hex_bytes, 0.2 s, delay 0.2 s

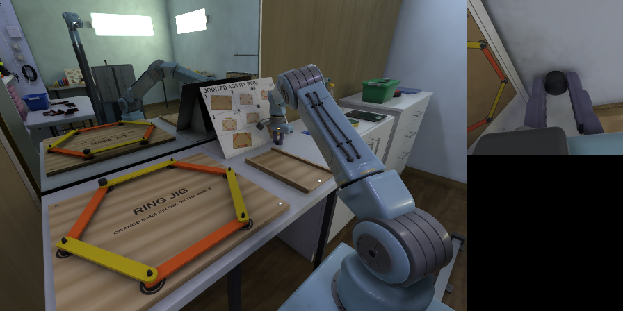R 182 385 918, -1 100 0, 64 0 -77, 23. Base. Camera 399, -1 44 90, 100 3 0

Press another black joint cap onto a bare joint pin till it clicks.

7FE8067BA800800800FFF800800800
